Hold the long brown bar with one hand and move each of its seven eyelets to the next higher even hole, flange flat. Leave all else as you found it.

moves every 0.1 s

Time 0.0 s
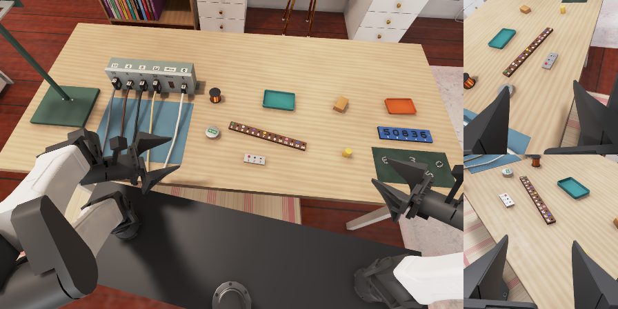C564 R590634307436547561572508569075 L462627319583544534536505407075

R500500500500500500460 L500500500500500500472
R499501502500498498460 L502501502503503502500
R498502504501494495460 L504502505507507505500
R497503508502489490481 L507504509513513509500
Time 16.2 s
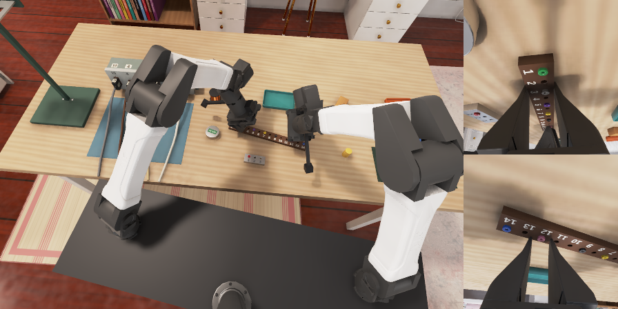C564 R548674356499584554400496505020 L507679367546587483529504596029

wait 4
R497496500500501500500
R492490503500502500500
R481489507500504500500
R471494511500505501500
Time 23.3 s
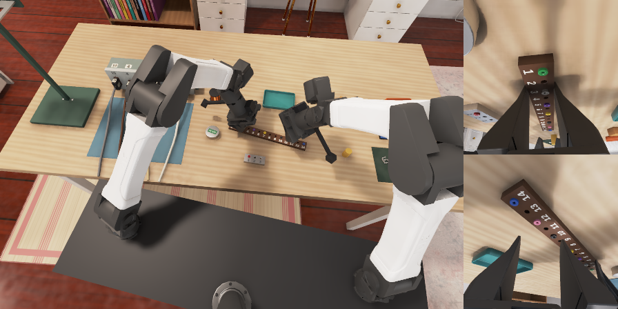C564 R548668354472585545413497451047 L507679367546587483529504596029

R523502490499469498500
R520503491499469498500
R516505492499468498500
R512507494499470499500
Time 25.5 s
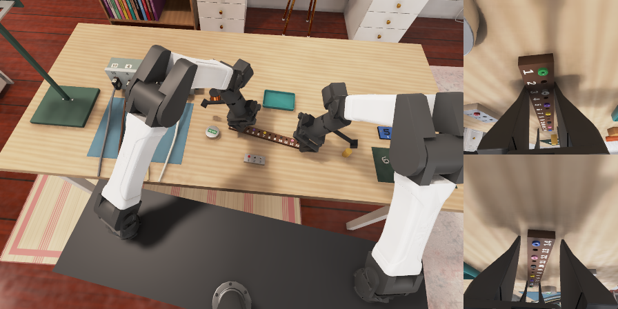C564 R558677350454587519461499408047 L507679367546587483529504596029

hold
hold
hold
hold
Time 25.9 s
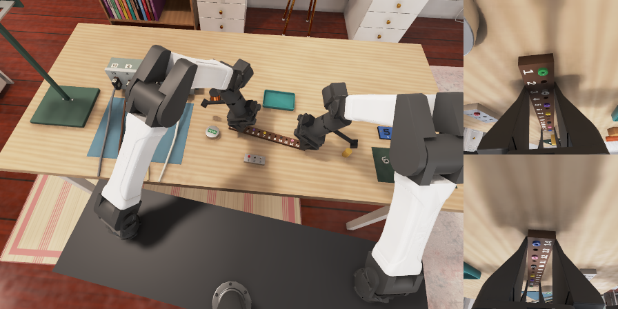C564 R558677350454587519461499408029 L507679368546587483529503596029

hold
hold
R501502499500500499500 L488511500501500506500
R507507494497500496490 L494504501500500503500
R513513489495501493500 L501498501500500499500
R512513488495501492500 L502497501
R512512489
R513512489
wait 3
L500499501500500499515
hold
hold
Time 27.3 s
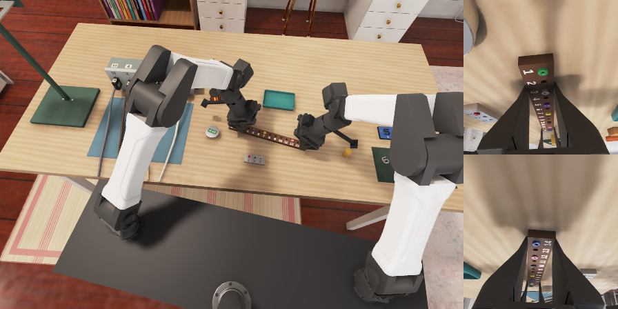C564 R564684345455587518460499408029 L513684364547586483529503596029

hold
hold
hold
L501497500500498501500
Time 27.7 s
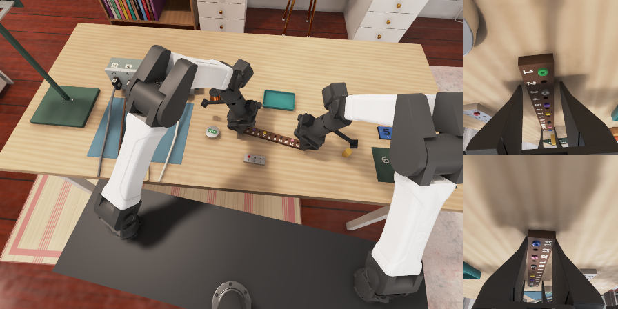C564 R564684345455587518460499408029 L513684364547586483529503596044

L502494500500493504500
L501491501499485507500
L501487501499477510500
L504485500500472511500
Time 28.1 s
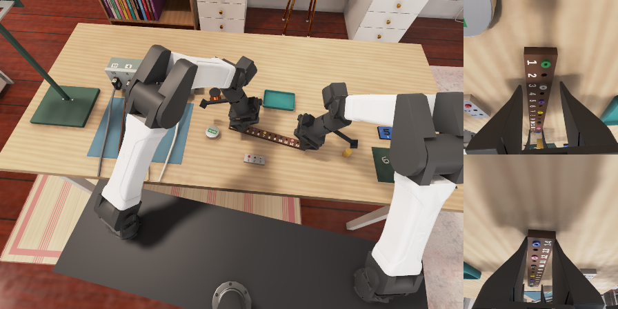C564 R564684345455587518460499408029 L514682364544589488517505598044

L510485499501469511500
L516488497501468509477
L522493496502467507500
L525498495503467505500
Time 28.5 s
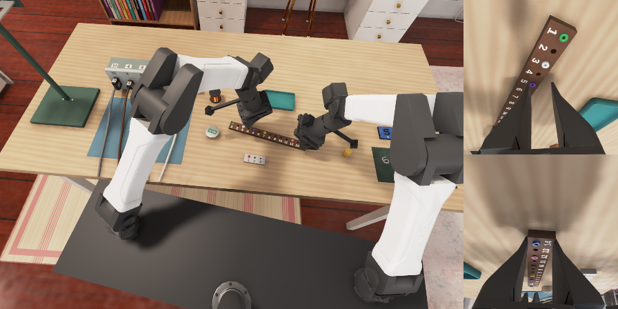C564 R564684345455587518460499408029 L519677363532595506471503596021

L525501495505466503500
L524501496506467501500
L521501497506467499500
L519500497507467496500
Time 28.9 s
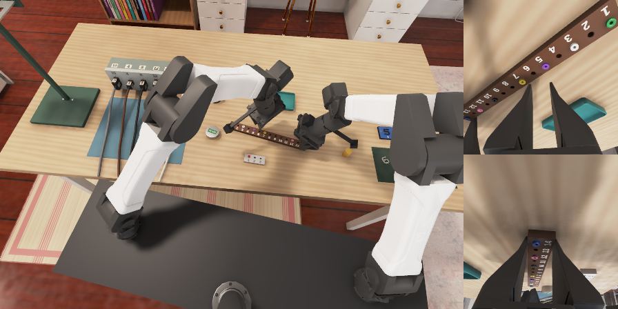C564 R564684345455587518460499408029 L528677362523594525433497574021

L516500497508467494500
L512501497508469493500
L509503498507472492500
L506504499506478493500
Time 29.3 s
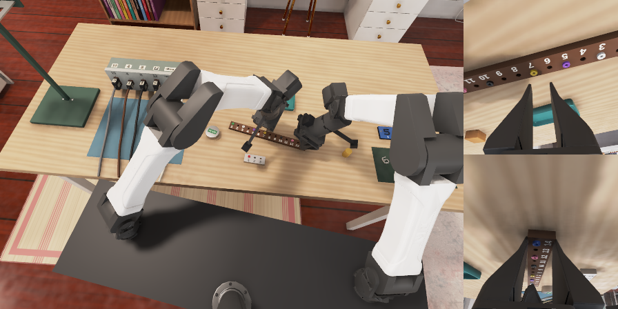C564 R564684345455587518460499408029 L533678360517589542409498542021

L503505499504485494500
L501503500503492497500
hold
hold
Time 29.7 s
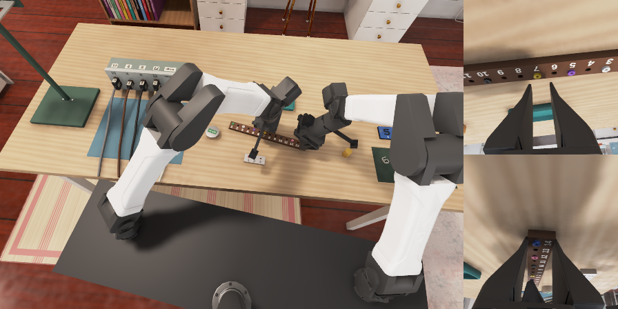C564 R564684345455587518460499408029 L533679360515587548404501529021

hold
L502503499500500499500
L502507498
L501509499500499499500
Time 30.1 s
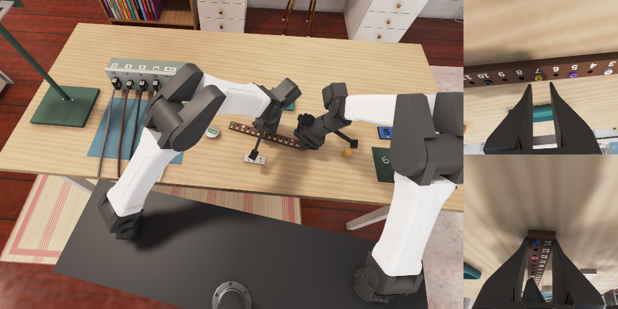C564 R564684345455587518460499408029 L533681360515587548404501529021

L500508500500499499500
hold
L500502500
hold
hold
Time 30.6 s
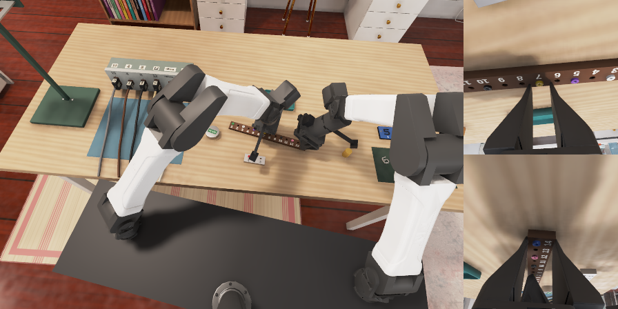C564 R564684346455587518460499408029 L533682360516586548404502528021

L500501499499500500486
hold
hold
hold
hold
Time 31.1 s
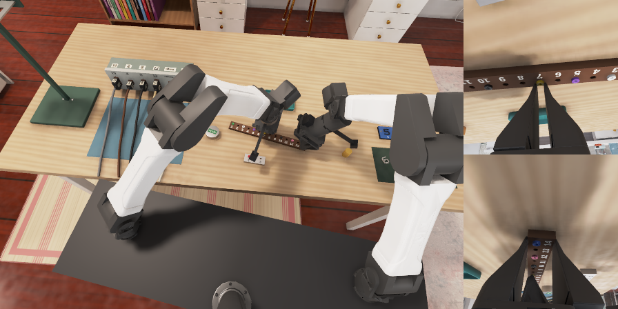C564 R564684345455587518460499408029 L533682360516586548404502528008

L500499499500500501497
L501496499501500501500
L500494499501500502500
L500491500501500503500
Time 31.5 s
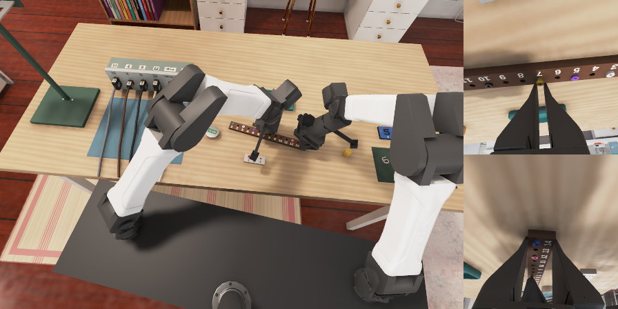C564 R564684345455587518460499408029 L534681360515586549404501528008

L499491500501500502500
L500491501
L504495499499501498500
L509498497499502497500
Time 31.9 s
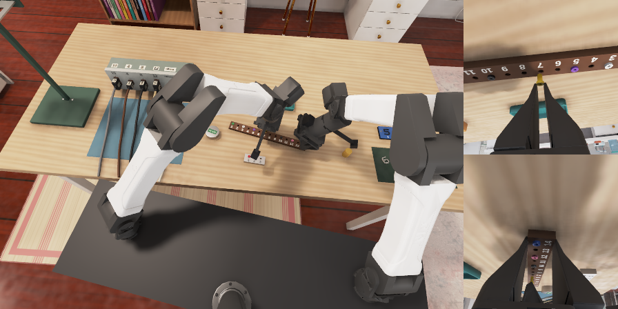C564 R564684345455587518460499408029 L534678360515586549404500528008

L512499495499502498500
L511500497
L507501497
L504502497
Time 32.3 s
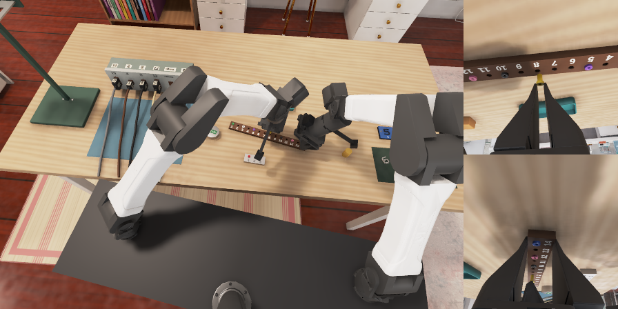C564 R564684345455587518460499408029 L538678358517586548405502530008

hold
L500501499
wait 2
L499503499
L499505499
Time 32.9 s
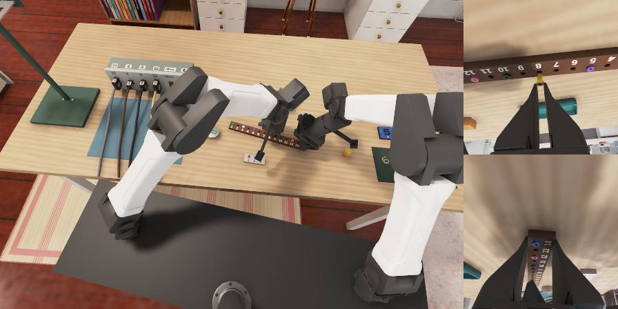C564 R564684345455587518460499408029 L538679358517586548405502530008

L499507500
L500507500
hold
L499504499
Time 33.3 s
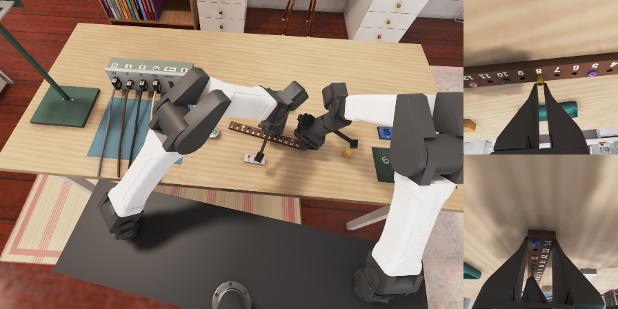C564 R564684346455587518460499408029 L538681358517586548405502530008

hold
hold
L499503500
L499505501
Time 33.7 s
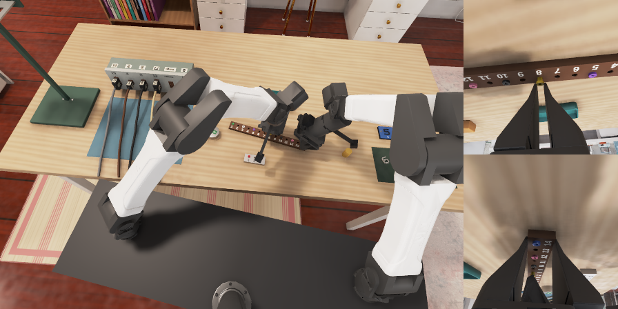C564 R564684345455587518460499408029 L538681358517586548405502530008

L499505500500500500500
L500504499500500500513
hold
hold
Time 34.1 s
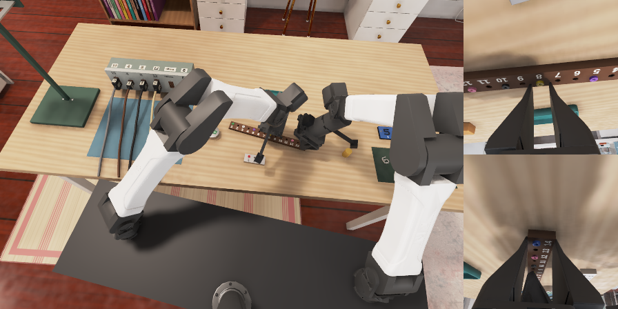C564 R564684346455587518460499408029 L538682358517586548405502530019

L499502500
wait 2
L497495500500503500500
L492489502500507500500
L482489505499512500500
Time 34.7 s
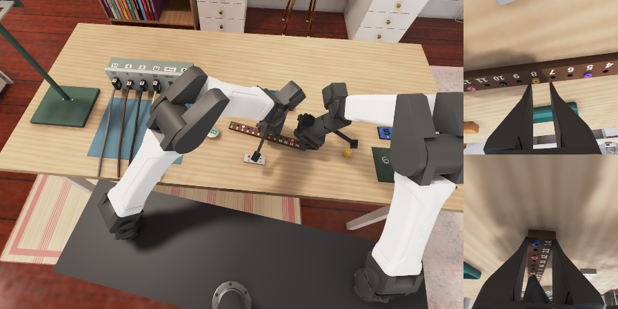C564 R564684345455587518460499408029 L537681359519586547406502534021

L473494509499515499500
L470500510499516500500
L474504509499514500500
L482508507499510500500
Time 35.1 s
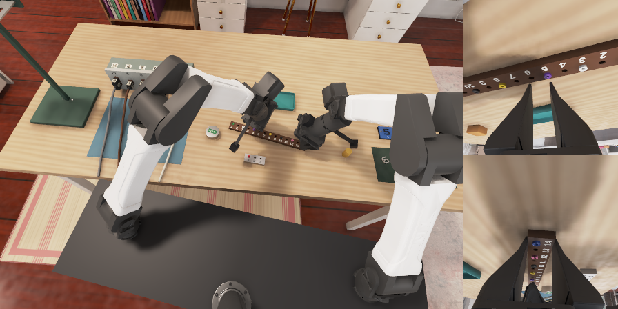C564 R564684345455587518460499408029 L527680362527587542414503551021

L490511504499507500500
L496507502
L499504501
hold
hold
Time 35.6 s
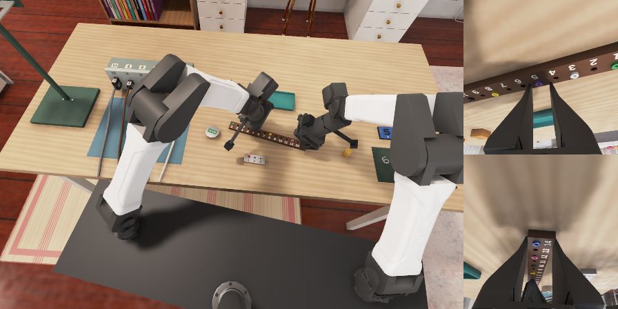C564 R564684346455587518460499408029 L524683363530587539417503556021

L499502499500500500487
hold
L499502499
L499502499499501501497
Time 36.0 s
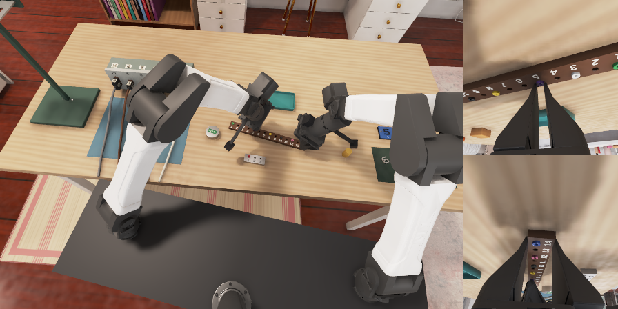C564 R564684346455587518460499408029 L525682363530587540417504555008

hold
hold
L499500499500500501500
L501497498
L500494499501500502500
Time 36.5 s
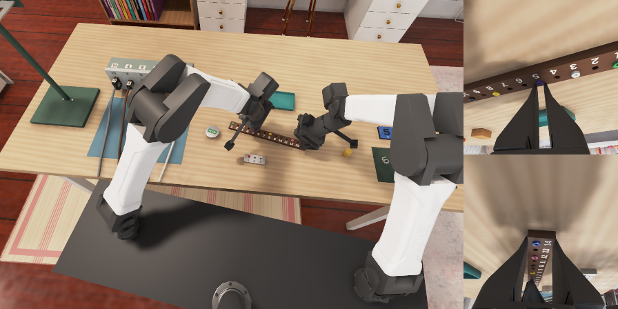C564 R564684346455587518460499408029 L525682363530587540417503556008

L500492499501500503500
L500491499
L499492500
L502494499
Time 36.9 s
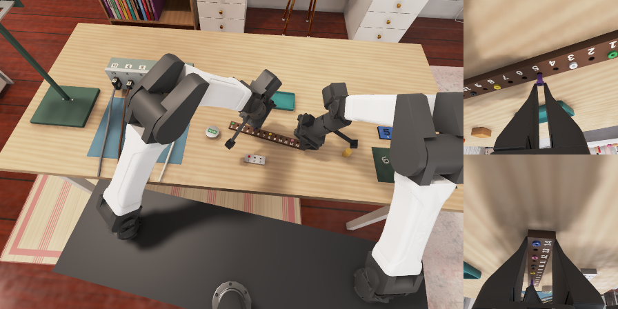C564 R564684346455587518460499408029 L525679363528587541417500556008

L508496497499502498500
L511498496499502497500
L510500495499502498500
L508501496
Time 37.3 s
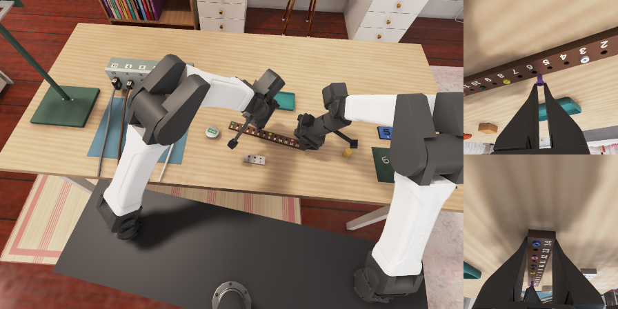C564 R564684346455587518460499408029 L528679361531587539418503558008

L505501497
L503501498
hold
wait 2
L500503501
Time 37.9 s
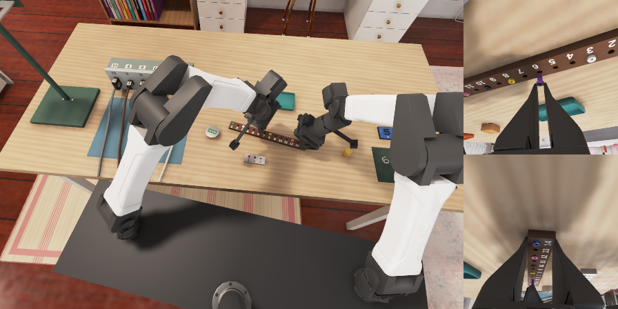C564 R564684346455587518460499408029 L529679361531587539419503558008

L500506502
L501507501
L500506500
L499505500
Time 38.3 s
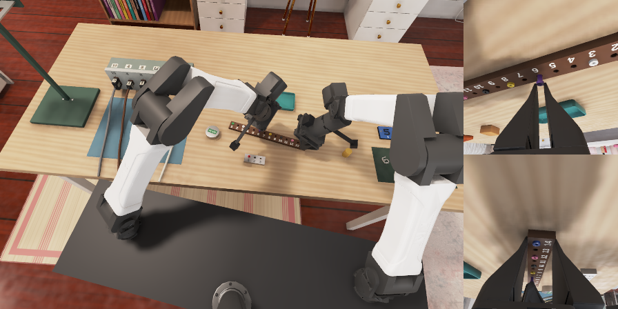C564 R564684346455587518460499408029 L529680362531587539418503558008

hold
hold
hold
L500503500
L501505500500500500500
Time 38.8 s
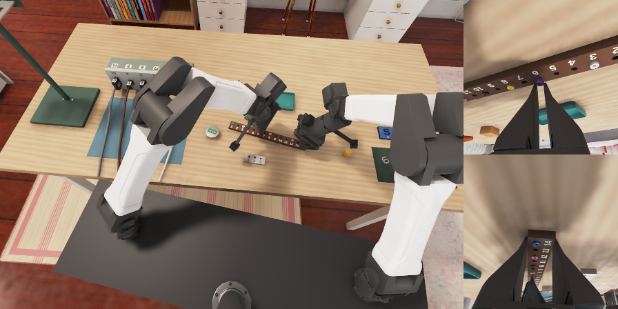C564 R564684346455587518460499408029 L529681362531587539418503558008

L501506499
L500505500500500500513
hold
hold
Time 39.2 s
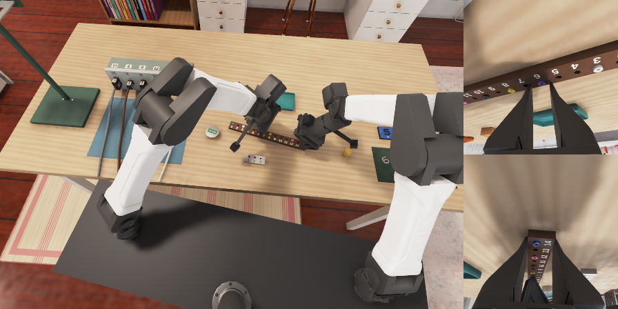C564 R564684346455587518460499408029 L530683361531587539419504558021

hold
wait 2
L495496501500499500500
L490490503500498500500
L480489506500497500500
